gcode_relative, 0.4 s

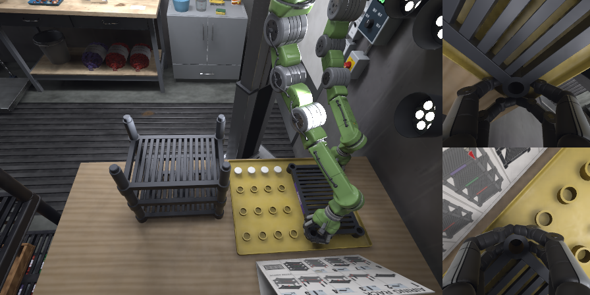R 617 -398 34, 5 -29 -96, -98 -18 0, 0, tips 18 -9 140, 18 2 137, -18 25 146, -18 -25 145. L 463 -27 32, -4 21 -98, -98 -18 0, 34, tips 18 24 145, 18 -26 146, -18 -5 139, -18 5 139. Base. Camera 564 -904 947, -44 43 -79, 63 78 7

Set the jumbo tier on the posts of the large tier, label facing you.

T1 G91 G1 X-0.1 Y-0.4 Z4.6 A0.0 B0.0 C-0.3 S29.5
T1 M100 (thumb) 0.0 -16.4 7.6
T1 M100 (index) 0.0 24.1 10.6
T1 M100 (middle) 0.0 24.3 13.4
T1 M100 (ring) 0.0 -24.2 13.5
T2 G91 G1 X0.9 Y0.3 Z4.9 A0.0 B0.0 C-0.2 S19.4
T2 M100 (thumb) -0.1 10.7 6.3
T2 M100 (index) 0.0 -13.6 9.4
T2 M100 (middle) 0.0 -12.6 7.1
T2 M100 (ring) 0.0 12.4 7.1
